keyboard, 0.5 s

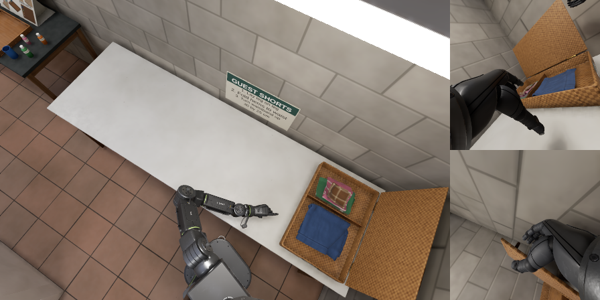R 738 1175 -309, 19 -38 90, 98 6 -19, 47, tips 13 10 105, 17 70 105, 3 71 105, -10 71 102, -23 72 92. L 285 1409 125, 59 80 -10, -81 58 -11, 60, tips 13 11 103, 13 -88 104, 6 -37 63, -8 -34 55, -18 -33 50. Base. Camera 1583, 3 94 34, 100 -3 0

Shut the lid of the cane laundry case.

R> d25 w39 x17 thumb 0 9 0 index 0 -9 1 middle 0 -6 -1 ring 0 -6 0 little 0 -5 0 L> x1
